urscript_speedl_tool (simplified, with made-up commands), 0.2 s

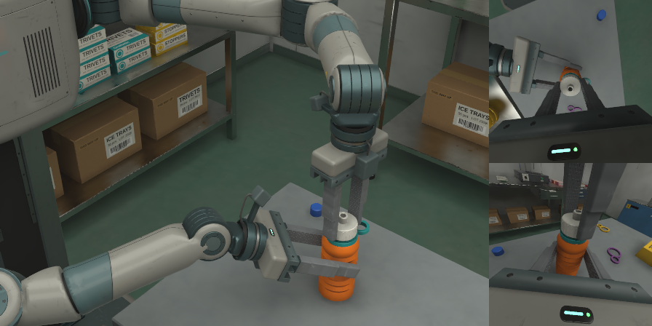R 171 827 878, 91 37 19, 21 0 -98, 63. L 163 752 876, 0 100 0, 76 0 65, 49. Camera 908, 0 58 81, 100 0 0

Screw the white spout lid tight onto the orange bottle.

right: speedl(in_tool([0.000, 0.000, 0.000, 0.00, 0.00, 0.00]), a=5)
right: rq_move(138)
left: speedl(in_tool([-0.003, 0.002, 0.001, -0.01, 0.01, 1.05]), a=5)
left: rq_move(135)
